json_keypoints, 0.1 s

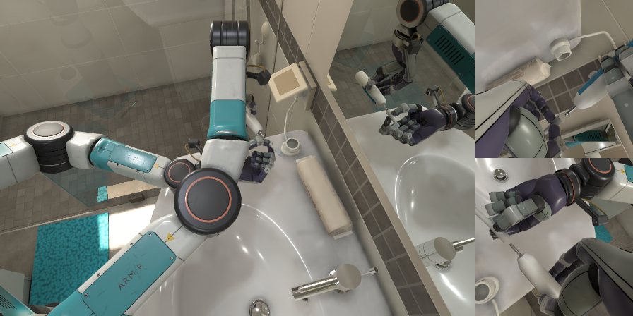R 657 -196 1031, 45 -31 -83, -79 30 -54, 24, tips 15 27 122, 21 66 123, 4 66 123, -13 63 120, -28 63 108. L 605 -294 1066, 67 -45 60, -29 58 76, 0, tips 17 -38 104, 19 -56 103, 7 -33 70, -8 -29 64, -17 -31 57. Camera 263 -408 1633, 41 25 -88, 51 -86 -1
{"right": {"points": [602.9, -158.6, 1130.8, 674.7, -203.0, 1042.7, 640.0, -189.7, 1018.8], "thumb": [15.1, 26.8, 122.1], "index": [20.6, 66.2, 122.7], "middle": [4.3, 65.9, 123.0], "ring": [-12.7, 62.8, 119.7], "little": [-28.0, 63.3, 108.1]}, "left": {"points": [525.1, -240.0, 993.9, 602.1, -287.7, 1073.2, 607.9, -299.3, 1058.0], "thumb": [17.5, -38.0, 103.6], "index": [19.3, -55.9, 102.7], "middle": [6.8, -32.8, 70.0], "ring": [-7.7, -28.8, 64.4], "little": [-16.8, -30.8, 56.7]}}

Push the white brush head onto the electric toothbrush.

{"right": {"points": [602.8, -158.4, 1131.1, 668.7, -200.5, 1039.0, 645.9, -191.7, 1023.2], "thumb": [15.7, 38.6, 119.1], "index": [20.3, 59.1, 121.2], "middle": [4.6, 61.8, 121.6], "ring": [-12.4, 60.7, 118.8], "little": [-27.9, 63.5, 108.1]}, "left": {"points": [527.9, -236.8, 993.5, 604.1, -285.6, 1073.0, 610.1, -297.0, 1057.7], "thumb": [18.3, -44.1, 100.3], "index": [20.2, -51.2, 99.8], "middle": [6.8, -33.0, 69.7], "ring": [-7.9, -29.1, 62.8], "little": [-16.2, -30.9, 57.7]}}
